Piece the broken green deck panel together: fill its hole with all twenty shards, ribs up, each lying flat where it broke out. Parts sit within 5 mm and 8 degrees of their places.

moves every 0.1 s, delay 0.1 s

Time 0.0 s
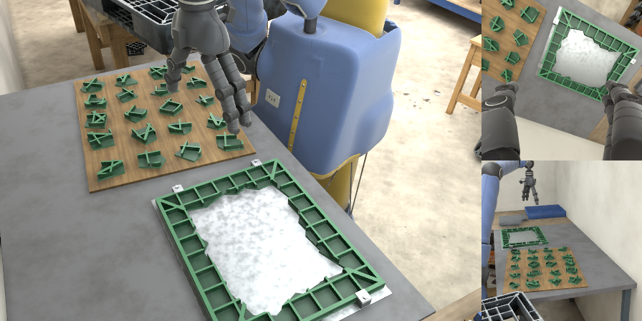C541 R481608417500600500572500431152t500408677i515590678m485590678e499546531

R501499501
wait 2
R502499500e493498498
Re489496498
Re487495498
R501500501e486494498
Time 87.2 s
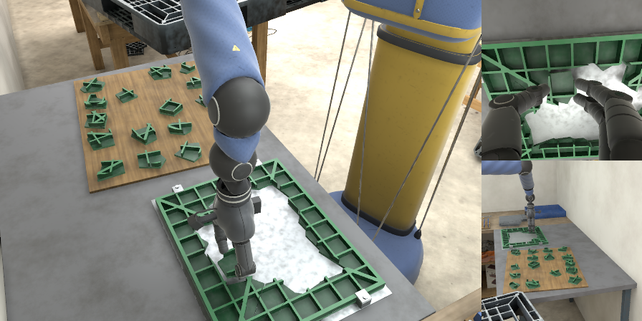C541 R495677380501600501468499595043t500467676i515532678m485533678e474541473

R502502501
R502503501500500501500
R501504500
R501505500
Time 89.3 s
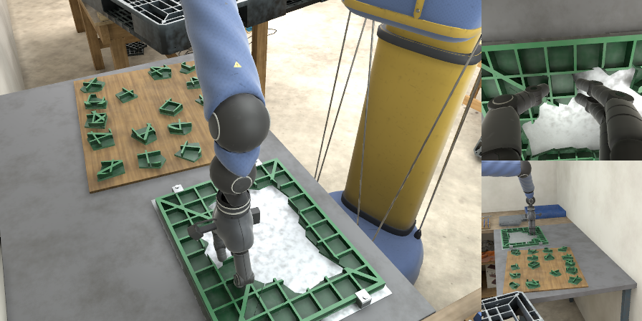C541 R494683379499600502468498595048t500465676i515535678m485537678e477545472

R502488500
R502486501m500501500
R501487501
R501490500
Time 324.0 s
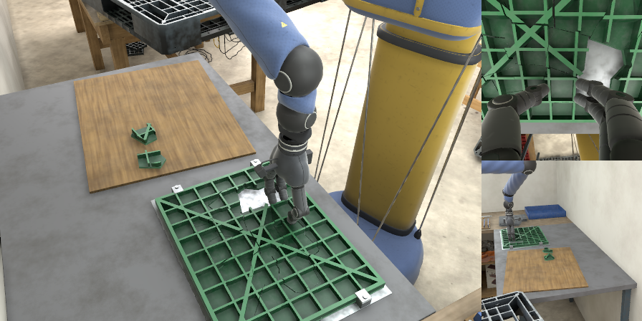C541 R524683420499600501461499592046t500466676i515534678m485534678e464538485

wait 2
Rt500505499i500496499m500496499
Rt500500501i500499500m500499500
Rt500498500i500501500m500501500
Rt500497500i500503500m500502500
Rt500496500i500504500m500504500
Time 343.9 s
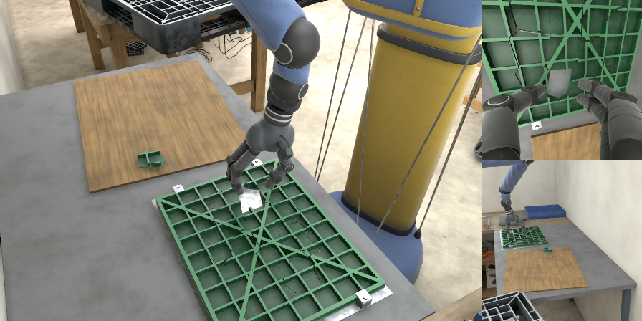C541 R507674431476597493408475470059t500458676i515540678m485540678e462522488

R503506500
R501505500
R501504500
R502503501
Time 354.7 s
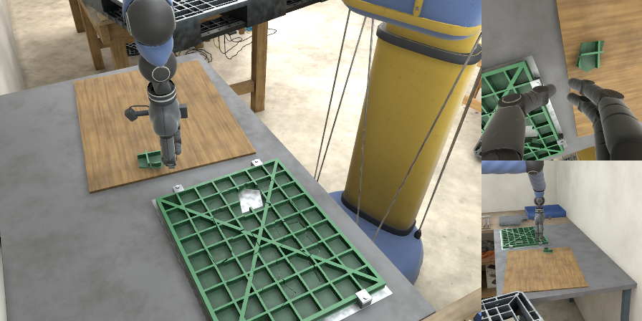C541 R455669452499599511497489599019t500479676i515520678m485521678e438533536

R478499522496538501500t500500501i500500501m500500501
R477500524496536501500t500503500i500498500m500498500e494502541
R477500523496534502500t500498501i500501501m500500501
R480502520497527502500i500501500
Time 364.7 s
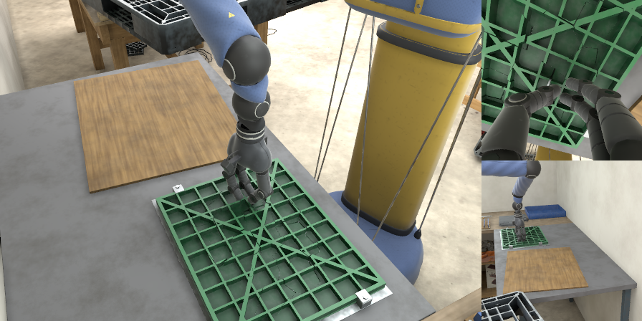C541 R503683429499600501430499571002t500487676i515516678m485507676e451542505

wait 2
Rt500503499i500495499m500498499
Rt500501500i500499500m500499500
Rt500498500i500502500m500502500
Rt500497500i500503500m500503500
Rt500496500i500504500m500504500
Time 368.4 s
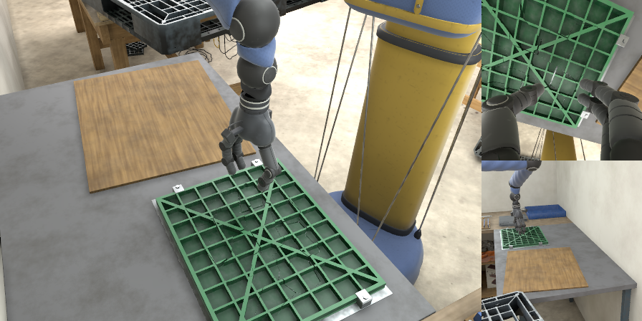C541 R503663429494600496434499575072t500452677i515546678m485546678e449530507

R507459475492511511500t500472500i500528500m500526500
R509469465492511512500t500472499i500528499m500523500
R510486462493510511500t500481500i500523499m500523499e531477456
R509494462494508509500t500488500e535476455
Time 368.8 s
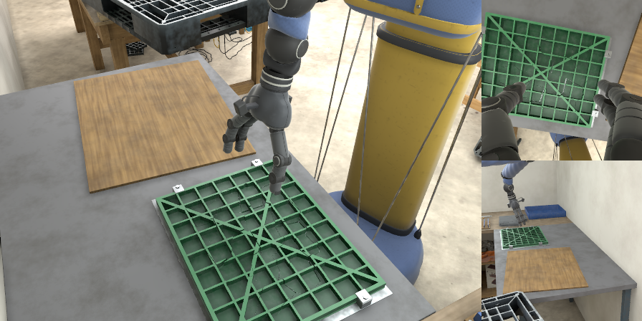C541 R506647416477596486448500585140t500417677i515581679m485578679e455519498

R508498468496506507500
R506499475497504505500t500496500
R504499482498502504500
R503499488499501503500
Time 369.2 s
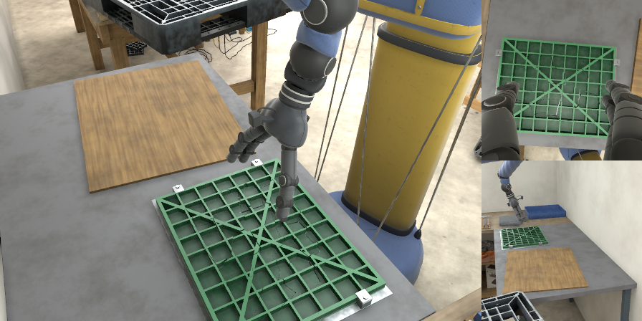C541 R507647403467593483455500589152t500408677i515591678m485590677e468513482

R503500493
Rt500501500
R502500500
hold
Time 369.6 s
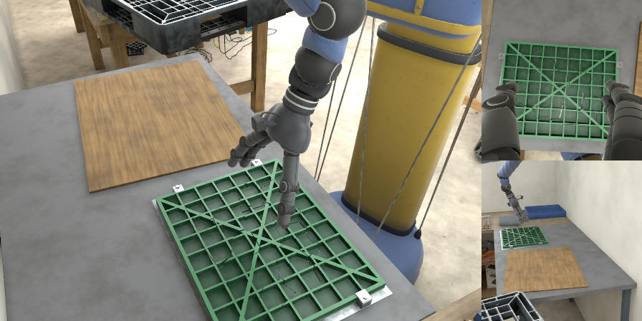C541 R508647400465592483456500590152t500408677i515591678m485590677e471513478

hold
hold
hold
hold
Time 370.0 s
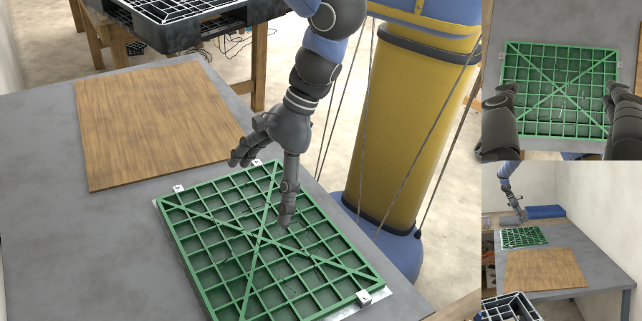C541 R508647400465592483455500590152t500408677i515591678m485590677e471514478

hold
hold
hold
hold
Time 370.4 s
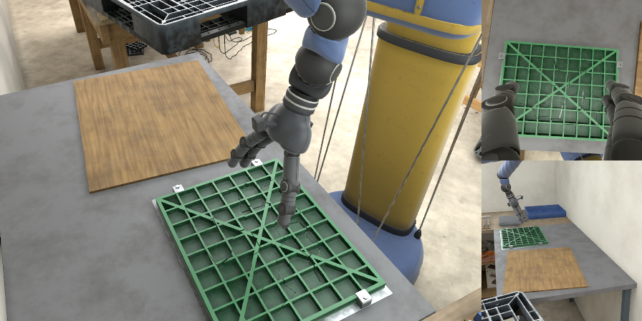C541 R508647400465592483455500590152t500408677i515591678m485590677e471514478

done
